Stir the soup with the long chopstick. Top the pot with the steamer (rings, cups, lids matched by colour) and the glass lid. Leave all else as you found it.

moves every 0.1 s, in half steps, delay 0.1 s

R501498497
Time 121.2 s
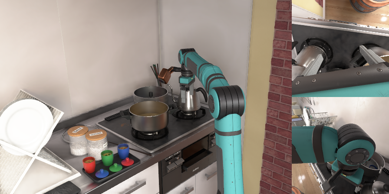C522 R554676672500600500455500411110

E490502
E466508
R501496497 E433517
E401525
E378530
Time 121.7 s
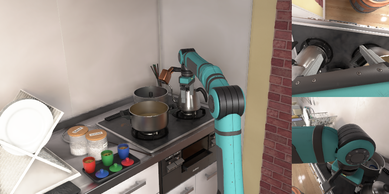C522 R554676672500600500455500411110

E371532
E380529
E405523
E441514
hold
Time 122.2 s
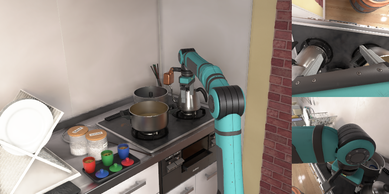C522 R554676672500600500455500411110

hold
hold
hold
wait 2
R490498485504502503460
R477498473505504506460
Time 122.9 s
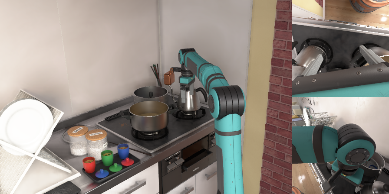C522 R553676672500600500454500411100

R459496451508506512460
R446494436510508515460
R432494419515510519461
R423494410516512521500
R418494406517514522500
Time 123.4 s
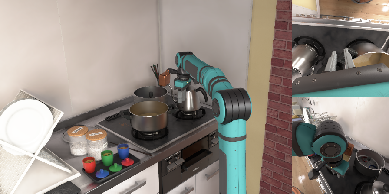C522 R540675657489599509448502414022

R418494407517514525500
R417494406518514524500
R418494406517514525500
R417494407517514525500
R418494406518512524500
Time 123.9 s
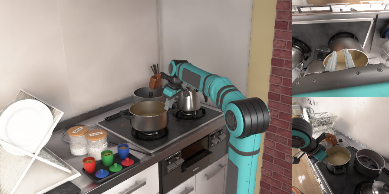C522 R523675639475594523440503420022

R419492406518512524500
R419494406517512525500
R421502407515514524500
R423516410516512524500
R432538421515510519500
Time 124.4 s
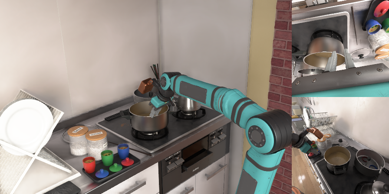C522 R505675618462584539431502428022

R446558436513508516500
R462574456507506513500
R477578472
R490566485502502504500
R497548492
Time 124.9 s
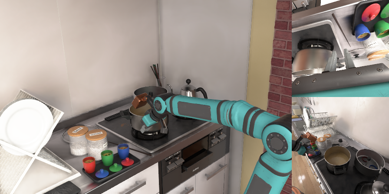C522 R495689607456577547427500432022

R500526497
hold
R503500500
hold
hold
hold
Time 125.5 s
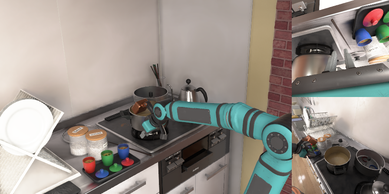C522 R494694606456577547427500432022

hold
hold
R503496497
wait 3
R497500503500494500495
R490504505500488500500
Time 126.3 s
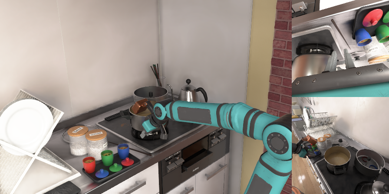C522 R494694606456577547427500432022

R480512509500480500500
R476522510500474500500
R476544512500472500500
R481562509500476500500
R488560504
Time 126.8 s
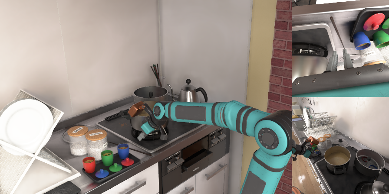C522 R489702609448577538441500419017

R496546501501494502500
R500524500
R502510499
hold
hold
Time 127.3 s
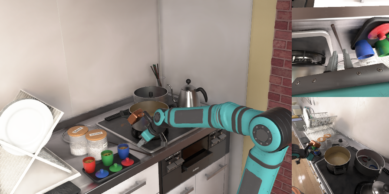C522 R488708609447576537443500418017

R502510499
R502524499
R500534500
R500534500500498500500
R500530500
R502524499
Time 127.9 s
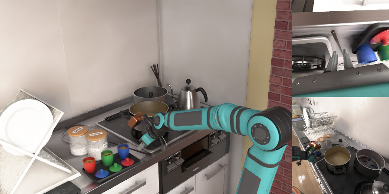C522 R488714609447576537443500418017

R503516498
hold
hold
R502496499500500500483
hold
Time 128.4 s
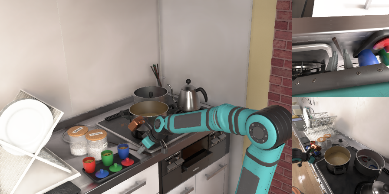C522 R488717609447576536444500417017

hold
hold
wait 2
R500484500
R499466498
R501438497499500498500
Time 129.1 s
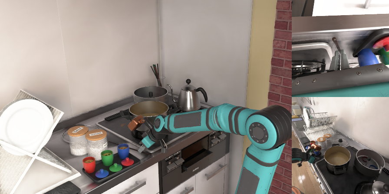C522 R488716609447576536444500417005

R503418498498500497500
R503398498494500492500
R503388498491500487500
R505382497488500482500
R505380497485500478500
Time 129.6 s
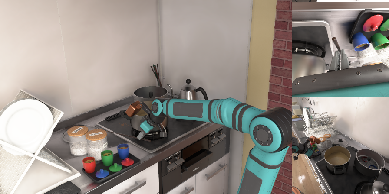C522 R489693609453582532444500417005

R507380496485500478500
R507380496485500478500
R507380496485500478500
R509380499484500477500
R515384512484496477500
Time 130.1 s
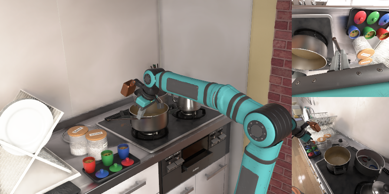C522 R490669608466591523444501417005

R527390525486490476500
R539404548488482475500
R551422565488476474500
R554446575491474477500
R553466571493476483500
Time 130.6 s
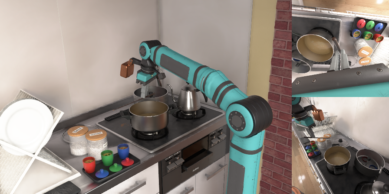C522 R497647617483598511454502411005

R543480557496480488500
R531486539499486492500
R517492519500492494500
R507496508
hold
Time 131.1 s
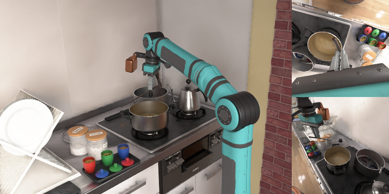C522 R505643628490599506465502406005

hold
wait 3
R500498494
hold
hold
R501496497
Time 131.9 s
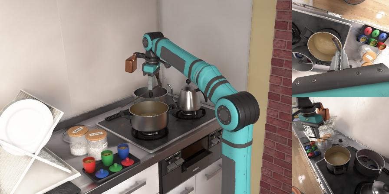C522 R505643627490599506465503406005

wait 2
R510494511499496498500
R522488526498490494500
R538482552496482489500
R552478573497474484500
R565472591494470481500
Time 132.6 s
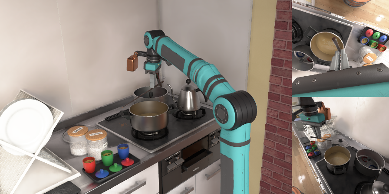C522 R508641632493600505471503404005

R571472597495466479500
R562480596495468475500
R545496586496470470500
R512522559497478466500
R482548535496486462500
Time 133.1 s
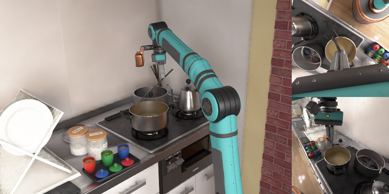C522 R522637653509600501495501400005

R456566511500494458500
R446574498500498460500
R454564479502500466500
R475548462500500476500
R511524446
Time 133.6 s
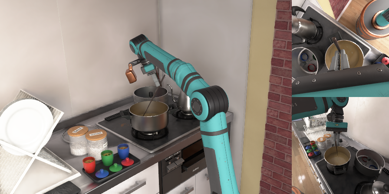C522 R514651658539592500501500400005

R543508445500500496500
R567498461
R576496485
R574498515
R563498541
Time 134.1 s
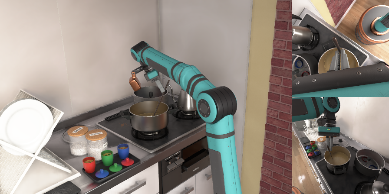C522 R522655649544590501501500400005

R541498561
R519498572
R489498572
R463496564
R439496543
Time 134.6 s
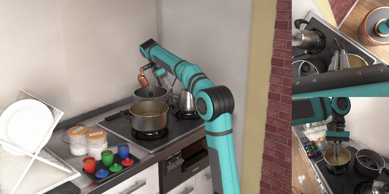C522 R530655662543590500501500400005

R428496519
R426496489
R432496461
R451498439
R473498424
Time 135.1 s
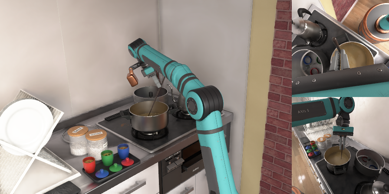C522 R515655666544590501501500400005

R505496420
R531496424
R557498445
R571498467
R576498497
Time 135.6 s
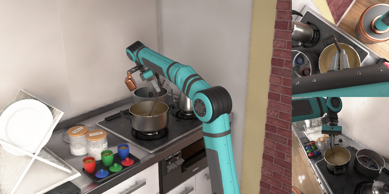C522 R517655650544590501502500400005

R574496521
R557498549
R537498566
R507498574
R479498572
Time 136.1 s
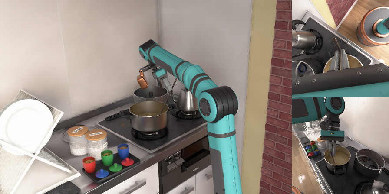C522 R531655656543590500501500400005

R453496555
R436496537
R426496507
R426496481
R441496451
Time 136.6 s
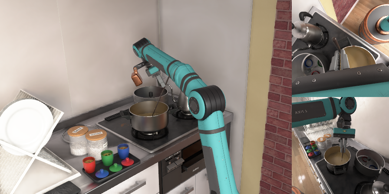C522 R520655668544590500501500400005

R457496433
R481486426
R499474430
R509466450
R508464472
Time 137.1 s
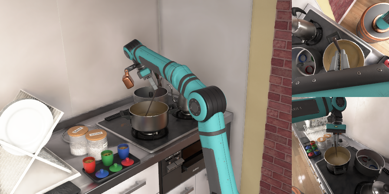C522 R512653655544590501502500400005

R504474490
hold
hold
hold
hold
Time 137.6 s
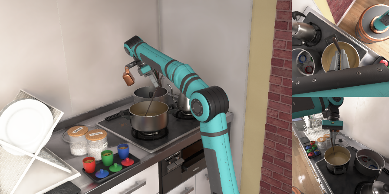C522 R513648652544590500501500400005

R508488500500500506500
R516480504500500512500
R532466510500500522500
R542456515500500530500
R552444519501500536500
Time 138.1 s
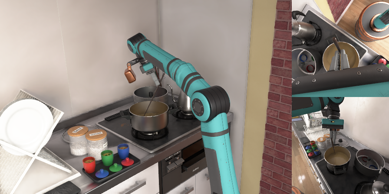C522 R516645654535593500501499400005

R550442515501502540500
R526458488503510538500
R495480456504518534500
R460502424506526528500
R440516404507530524500
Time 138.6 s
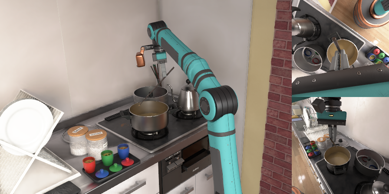C522 R522636654510600500496501400005

R431524395508534521500
R429526394507534521500
R431526395506534521500
R431528396505534521500
R431532398505534524500
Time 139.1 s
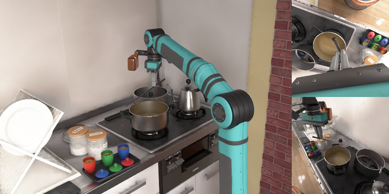C522 R506642629492599506468503405005

R433538399506534523500
R439556411509530526500
R446576424512524528500
R462596448513516527500
R475610471514510527500
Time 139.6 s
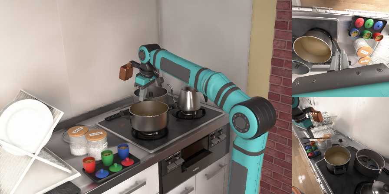C522 R493653611478596515448501415005

R486618490515504526500
R493622497517502525500
R496622501516500523500
R497622502517500522500
R498622504517500522500
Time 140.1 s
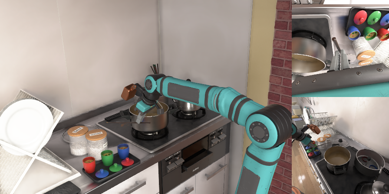C522 R489679607460588527444499417005

R499622503516500520500
R501616502511500517500
R500606500508500512500
R500586500504500507500
R502564499
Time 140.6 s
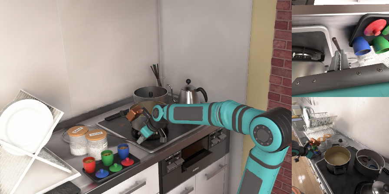C522 R488706608448578535444500417005

R502542499
R502528499
hold
hold
R502498499
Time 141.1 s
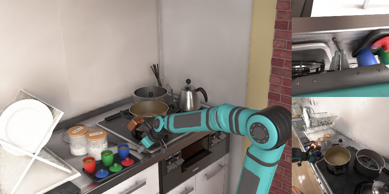C522 R488717608447577536444500417005

hold
hold
hold
hold
hold
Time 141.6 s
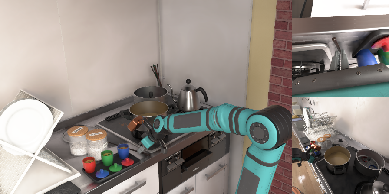C522 R488717608447577536444500417005

hold
R503498501500500500512
hold
hold
hold
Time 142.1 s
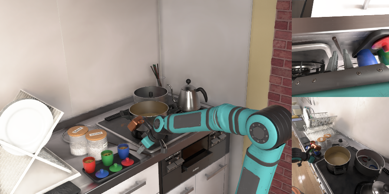C522 R488717608447577536444500417017

hold
hold
E500509
E500533
E500563
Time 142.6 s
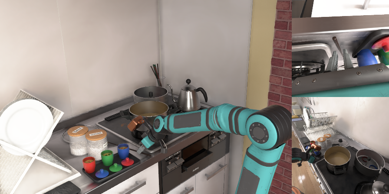C522 R488717608447577536444500417017

E500585
E500588
E500567
hold
hold
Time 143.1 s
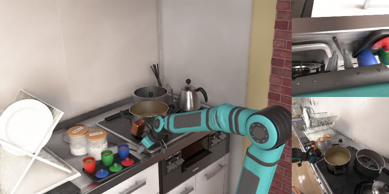C522 R488717608447577536444500417017

hold
hold
hold
hold
R499496498
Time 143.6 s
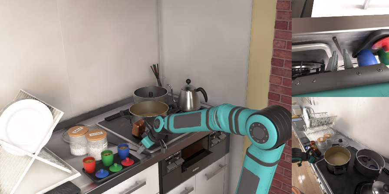C522 R488717608447577536444500417017

R499482498
R502462499
R502434499
R502410499
R501388502
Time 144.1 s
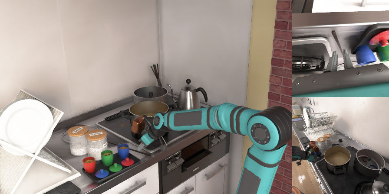C522 R488709608447577536444500417017

R502378506
R505374521501502502500
R506380542501504502533
R510398568501506502500
R512418591501508502500
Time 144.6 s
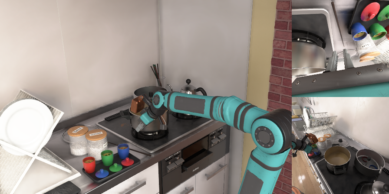C522 R488685612447577537443500418029

R514444610501510502500
R517462621503512500500
R518478627503512500500
R519482628503512500500
R518484627501512502500
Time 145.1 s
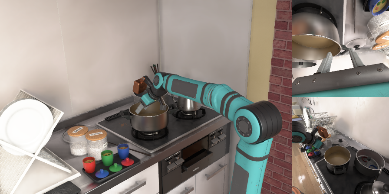C522 R491673636450576541437500422050

R517482626501514502500
R517482626503514503500
R518482627504514502500
R518482626504512502500
R518482626503512500500
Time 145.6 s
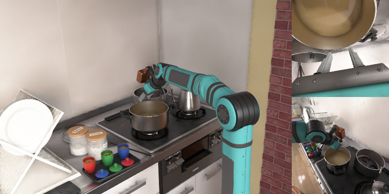C522 R496669669453575547429500430050

R517482626501512501500
R518482624501512501500
R518482624503512503500
R519482625504512501500
R518486625504512501500
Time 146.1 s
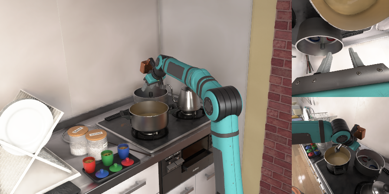C522 R499666695457575551423499436050

R517492622503512500500
R514516602502510501500
R510538577502508501500
R507548545
R504540518
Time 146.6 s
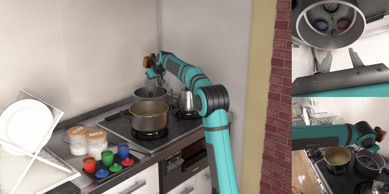C522 R502668721461574555418500442050

R503524502
R501508498502502501500
hold
hold
hold
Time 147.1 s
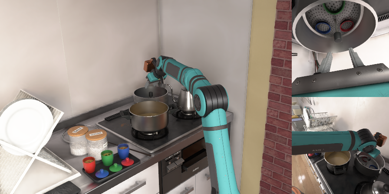C522 R503674724461573556418500443050

hold
hold
R501496496
R501494496
hold
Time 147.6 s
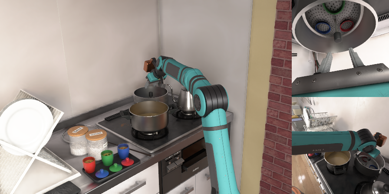C522 R503674724461573556418500443050

hold
hold
R501508496
R501522496
R501534496
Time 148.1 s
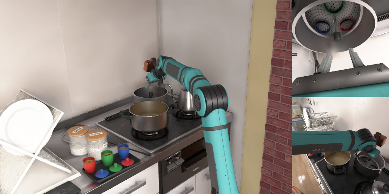C522 R503675723461573556418500443050

R501540498
R501542498
R501540498
R501534496
R501528496
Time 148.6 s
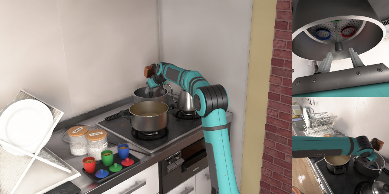C522 R503684723461573556418500443050

R501516496
hold
hold
R501496498500500500460
R501496498500500500460
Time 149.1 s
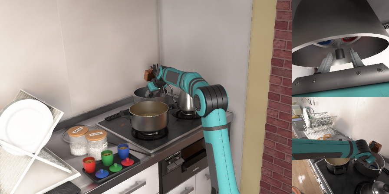C522 R502688723461573556418500443050

R501496498500500500460
R502496497500500500477
hold
hold
hold
